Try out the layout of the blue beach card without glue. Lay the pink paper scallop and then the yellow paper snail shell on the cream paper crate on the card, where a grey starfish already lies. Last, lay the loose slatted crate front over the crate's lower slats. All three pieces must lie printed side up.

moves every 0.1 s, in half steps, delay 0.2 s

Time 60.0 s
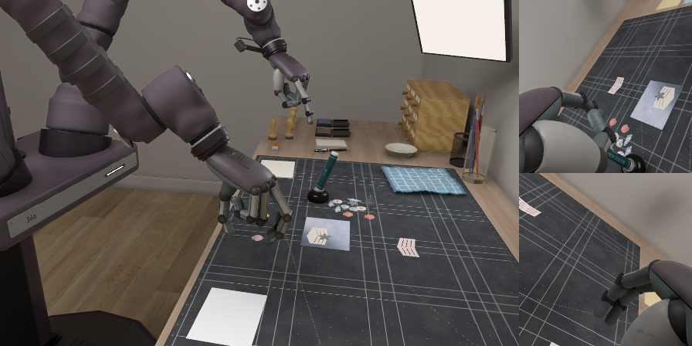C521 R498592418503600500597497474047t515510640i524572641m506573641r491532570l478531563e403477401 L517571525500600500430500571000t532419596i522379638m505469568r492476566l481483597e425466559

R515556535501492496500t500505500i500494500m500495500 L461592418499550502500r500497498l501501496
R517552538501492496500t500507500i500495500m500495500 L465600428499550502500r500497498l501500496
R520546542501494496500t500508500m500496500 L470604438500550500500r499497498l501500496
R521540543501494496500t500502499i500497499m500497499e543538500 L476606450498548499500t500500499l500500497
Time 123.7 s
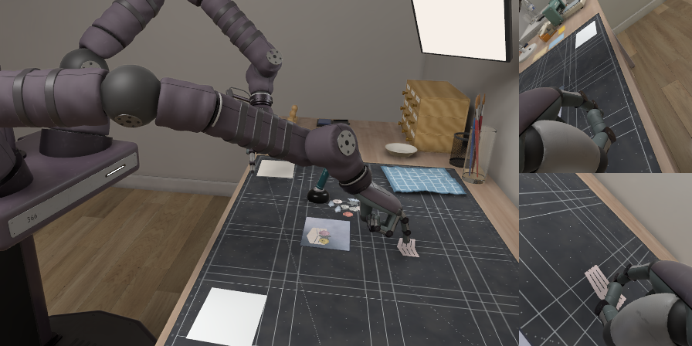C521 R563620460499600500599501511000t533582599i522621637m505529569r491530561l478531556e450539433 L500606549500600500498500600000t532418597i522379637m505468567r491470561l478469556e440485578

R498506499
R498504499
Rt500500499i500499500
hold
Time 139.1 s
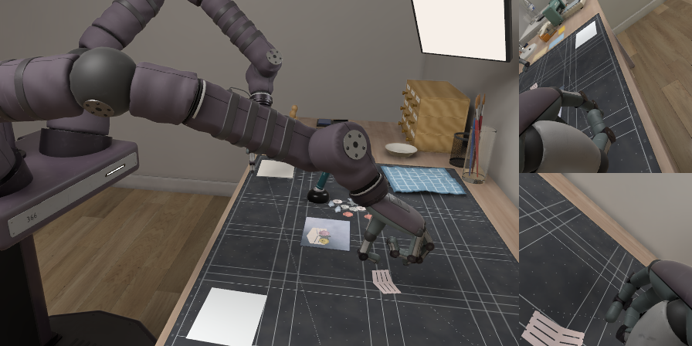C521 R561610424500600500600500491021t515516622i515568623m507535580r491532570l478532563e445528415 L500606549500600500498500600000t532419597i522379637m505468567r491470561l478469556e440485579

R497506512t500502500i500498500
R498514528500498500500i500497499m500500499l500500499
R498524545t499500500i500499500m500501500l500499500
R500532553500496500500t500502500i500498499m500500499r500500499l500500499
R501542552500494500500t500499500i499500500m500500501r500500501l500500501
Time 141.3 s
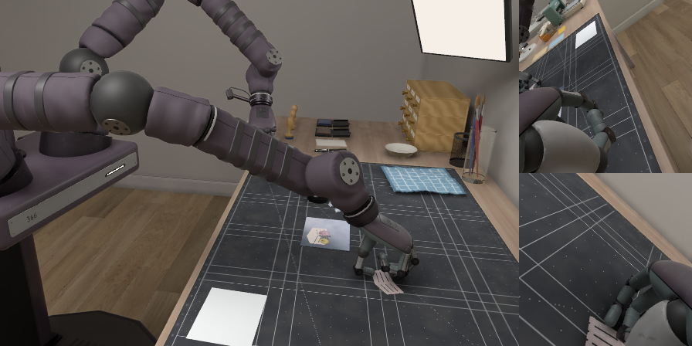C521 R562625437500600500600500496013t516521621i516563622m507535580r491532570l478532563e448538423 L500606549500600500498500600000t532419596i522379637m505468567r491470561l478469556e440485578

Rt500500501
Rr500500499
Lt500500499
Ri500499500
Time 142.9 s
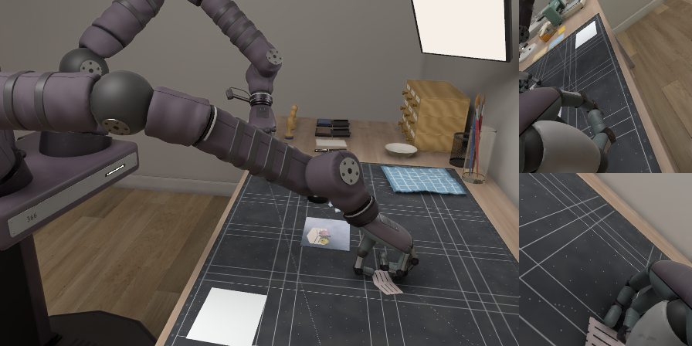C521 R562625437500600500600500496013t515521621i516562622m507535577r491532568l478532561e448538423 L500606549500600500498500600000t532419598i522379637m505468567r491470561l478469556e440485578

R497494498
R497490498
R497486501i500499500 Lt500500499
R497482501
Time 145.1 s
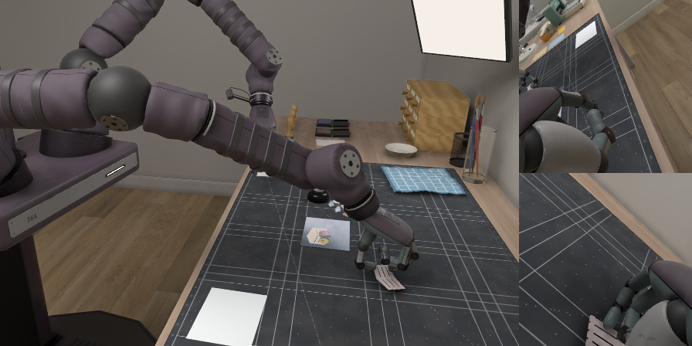C521 R562622436500600500600500496009t516523622i516560622m507535577r491532568l478532561e448536422 L500606549500600500498500600000t533418597i522379637m505468567r491470561l478469556e440485578

Ri500499500 Lt500500501
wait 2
R488488514500504500500
R480478530500508500500i500499500
R468474551500514500500
R459478564500518500500
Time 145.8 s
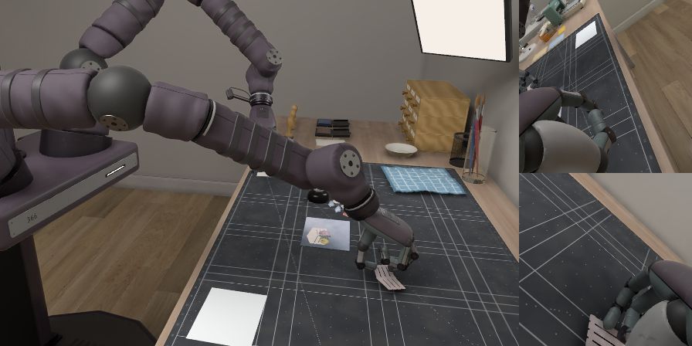C521 R561622437500600500600500495008t516524622i516559622m507535577r491532568l478532561e448533423 L500606549500600500498500600000t533418598i522379637m505468567r491470561l478469556e440485578

R451484576500522500500t500501500
R447488585500522500500
R443490592502524501500 Lt500500499
R440494595502524501500i500499500e494458552
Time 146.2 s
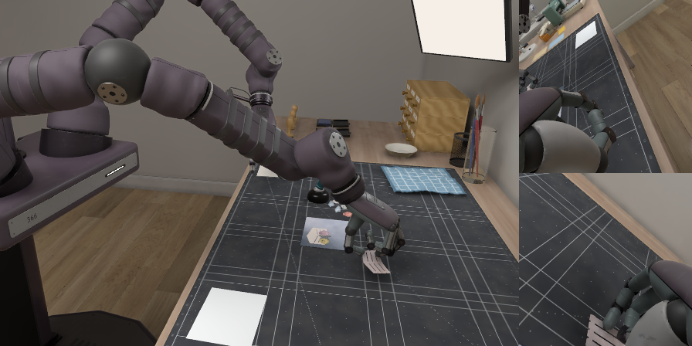C521 R556618448500600500599500485007t516524622i516559623m507535577r491532568l478532561e446522428 L500606549500600500498500600000t533418598i522379637m505468567r491470561l478469556e440485578

R440498595500524500500e494468552
R441500593500524500500
R444502590500524500500
R448506583500522500500
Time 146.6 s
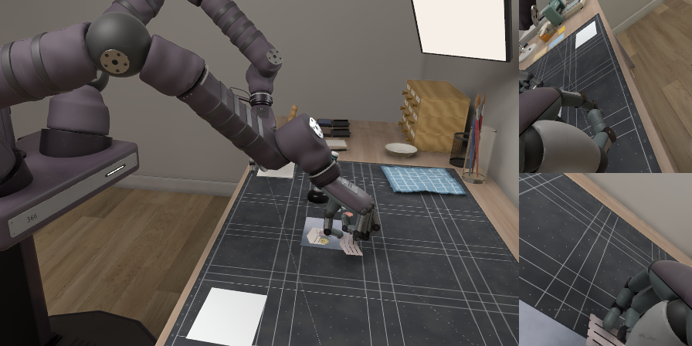C521 R547618463500600500596500473007t516525622i516558623m507535577r491532568l478532561e445515437 L500606549500600500498500600000t533418597i522379637m505468567r491470561l478469556e440485578

R456512572500520500500i500499500 Lt500500499
R463518557500516500500
R475516536
Rt500501500
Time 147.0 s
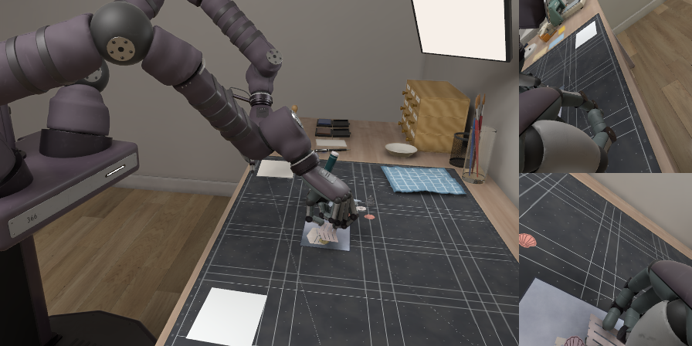C521 R539619475500600500592500461006t516525622i516558623m507535577r491532568l478532561e445514445 L500606549500600500498500600000t533418597i522379637m505468567r491470561l478469556e440485578

hold
hold
hold
R492502502502500504500i500499500 Lt500500499
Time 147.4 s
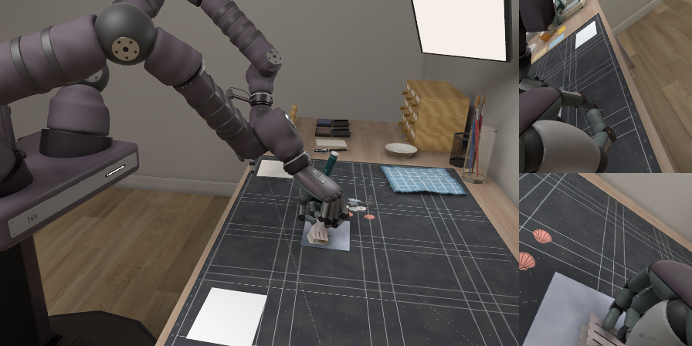C521 R537621479500600500591500458006t516526622i516558623m507535577r491532568l478532561e445514446 L500606549500600500498500600000t532418596i522379637m505468567r491470561l478469556e440485578

R485508504503502507500
R485512504
R491514503
R494512501
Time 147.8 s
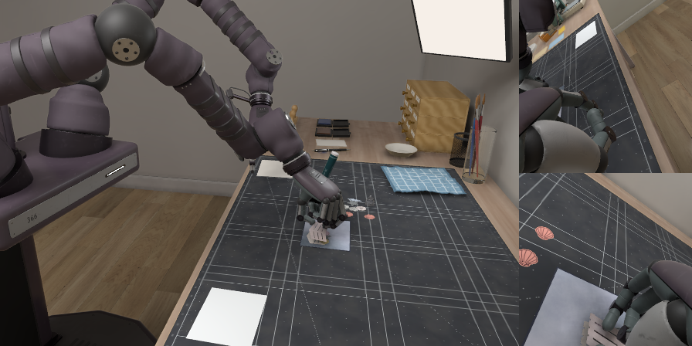C521 R536622479498600501591503458005t516526622i516557623m507535577r491532568l478532561e445515446 L500606549500600500498500600000t532418595i522379637m505468567r491470561l478469556e440485578

R497510501
R498506499 Lt500501499
R498504499
hold
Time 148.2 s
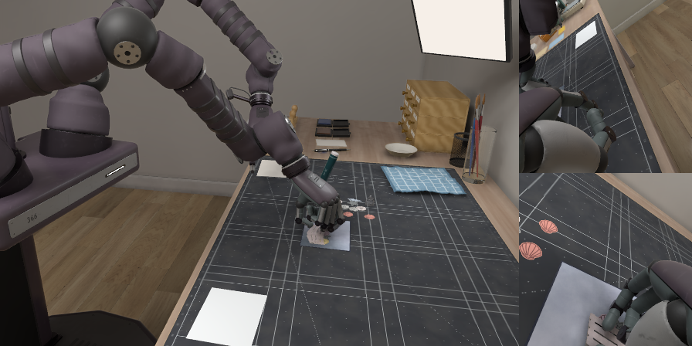C521 R535624480497600501591503458005t516526622i516557623m507535577r491532568l478532561e445516447 L500606549500600500498500600000t532418595i522379637m505468567r491470561l478469556e440485578

R497502498
hold
Ri500499500
Lt500499502
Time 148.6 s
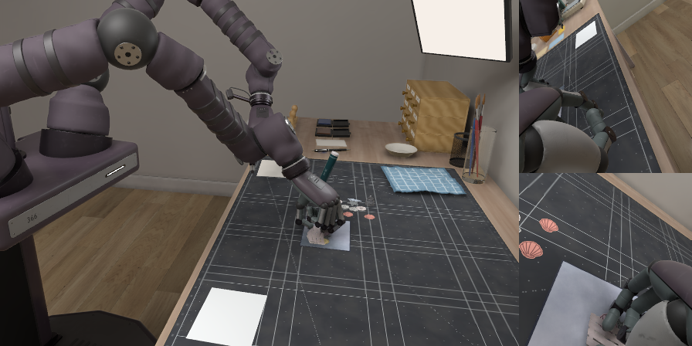C521 R535625480497600501591503458005t516526622i516557623m507535577r491532568l478532561e445516447 L500606549500600500498500600000t532419594i522379637m505468567r491470561l478469556e440485578

Rt500501500i500499500 Lt500499503
hold
Lt500500502
hold
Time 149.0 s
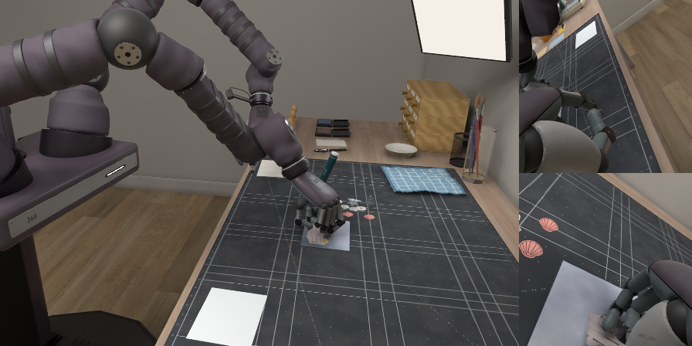C521 R535625480497600501591503458005t516526622i516557623m507535577r491532568l478532561e445516447 L500606549500600500498500600000t532418597i522379637m505468567r491470561l478469556e440485578

Lt500500501
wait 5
R496498502 Lt500500499
R493498503
Rt500499500i500501500m500500502r500500501l500500501
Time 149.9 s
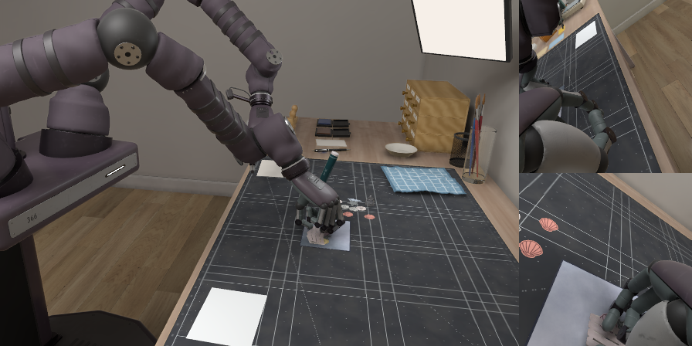C521 R535625480497600501591503458005t516526622i516557623m507535577r491532568l478532561e445516447 L500606549500600500498500600000t533418598i522379637m505468567r491470561l478469556e440485578

Rt500498500i500503500r500500502 Lt500500499
Rm500500503l500500502
Rt500498500i499503500l500500501
Rt500499500 Lt500500499
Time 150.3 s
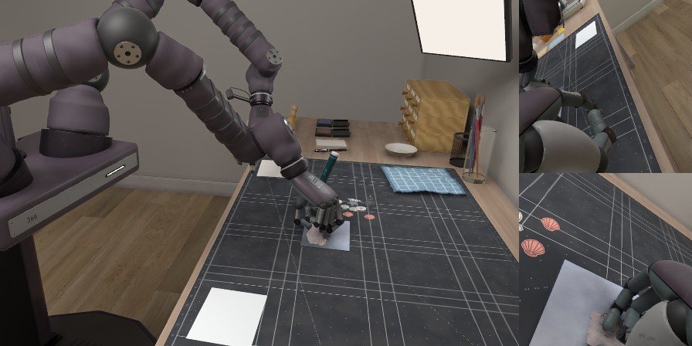C521 R535625480497600501591503458006t516525622i516558622m507535579r491532569l478532562e445516447 L500606549500600500498500600000t532418597i522379637m505468567r491470561l478469556e440485578

hold
hold
R496498499t499497500i499504501 Lt500500499
R493498500t500497500
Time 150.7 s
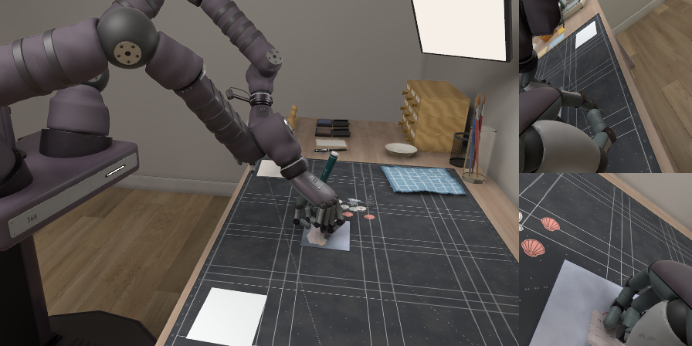C521 R535625480497600501591503458009t516524622i516561622m507535580r491532570l478532563e445516447 L500606549500600500498500600000t532419596i522379637m505468567r491470561l478469556e440485578

Rt500497500i499504501
R494500501 Lt500500499
Ri500502500
hold
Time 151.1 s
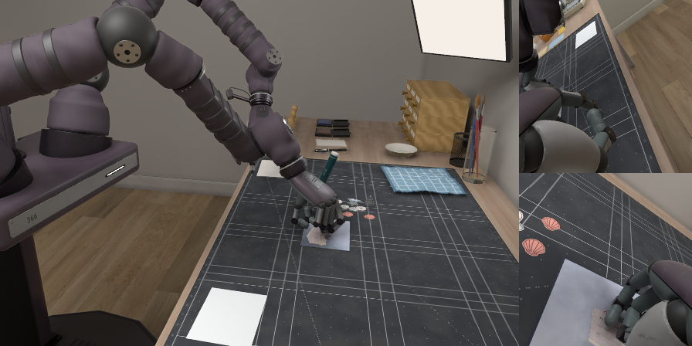C521 R534625480497600501591503458014t516521622i515564623m507535580r491532570l478532563e445515447 L500606549500600500498500600000t532419595i522379637m505468567r491470561l478469556e440485578

Ri500501500
Lt500500499
Ri500500501
R497498498
Ri500499501
R497496498 Lt500500503
hold
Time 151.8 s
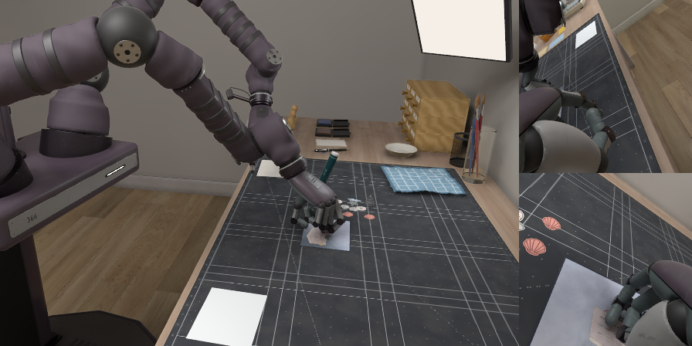C521 R534625480497600501591503458014t516520622i516565623m507535580r491532570l478532563e445515447 L500606549500600500498500600000t532419594i522379637m505468567r491470561l478469556e440485578

R498496499 Lt500500503
R498494499 Lt500500502
R498492499i500499500
R498486499
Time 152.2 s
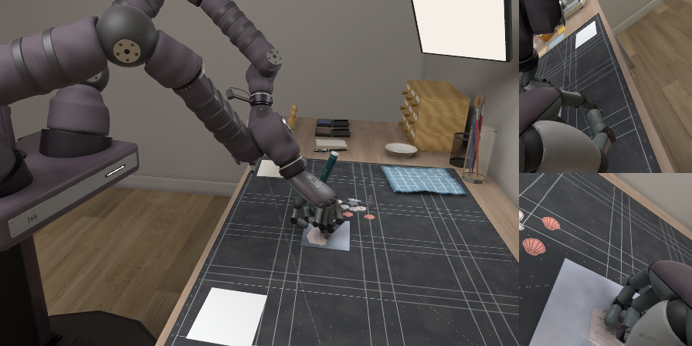C521 R534624480497600501591503458014t516520622i516564623m507535580r491532570l478532563e445515447 L500606549500600500498500600000t532419597i522379637m505468567r491470561l478469556e440485578

R493468495
R491448489
R480430472
R468420454
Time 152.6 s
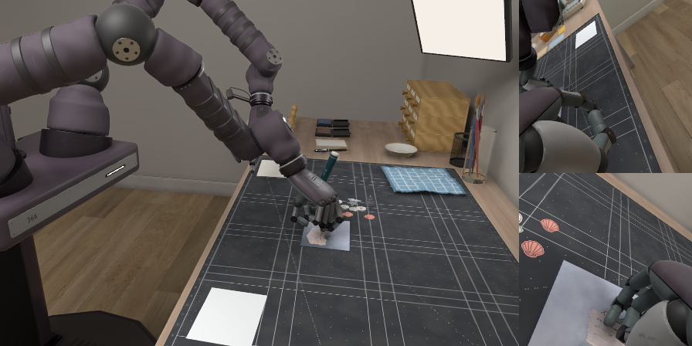C521 R534622480497600501591503458013t516521622i516563623m507535580r491532570l478532563e444512446 L500606549500600500498500600000t532419598i522379637m505468567r491470561l478469556e440485578

R456420434e461420440 Lt500500499
R445426417
R438434407
R435444400
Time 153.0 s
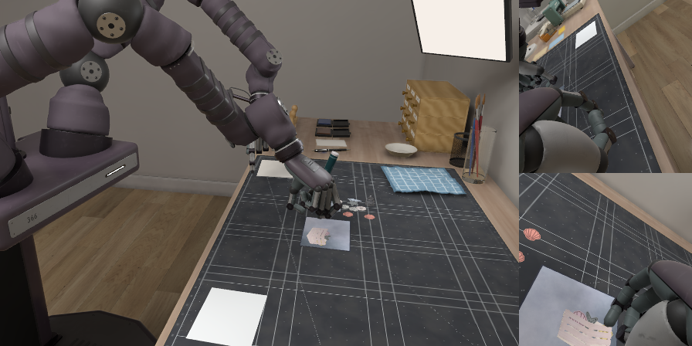C521 R529610473498600501591503458013t516521622i516563623m507535580r491532570l478532563e438500438 L500606549500600500498500600000t532419598i522379637m505468567r491470561l478469556e440485578

R434452402 Lt500500499
R436458406
R442466415
R450474427 Lt500500499
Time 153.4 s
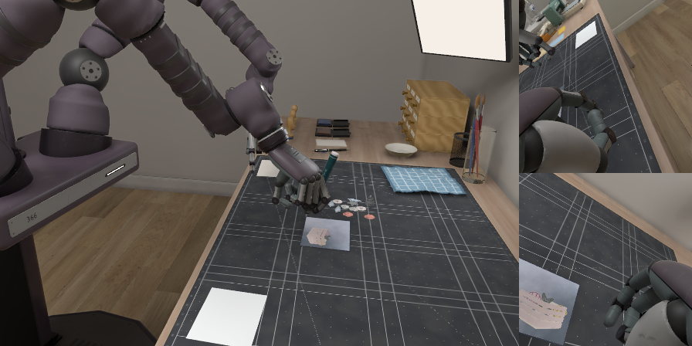C521 R519601458498600501591503458013t516521622i516563623m507535580r491532570l478532563e429488427 L500606549500600500498500600000t532419597i522379637m505468567r491470561l478469556e440485578

R466484450
Lt500500499
Lt500500499
hold
